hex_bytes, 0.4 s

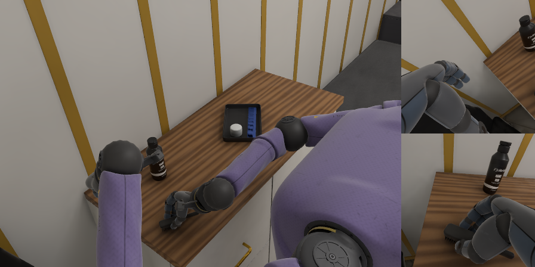R -140 797 656, -46 87 -19, -34 3 94, 16, tips 17 23 105, 26 55 106, 7 55 106. L -231 597 553, 0 100 0, 76 0 -65, 83, tips 17 11 104, 26 -92 107, 7 -92 107. Camera 822, -5 62 79, 100 8 0

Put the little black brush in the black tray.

7439EE56B8B17EE6CBFCB8018097F38007EC7FE800800800800800800800800800000800800800800800800800800800
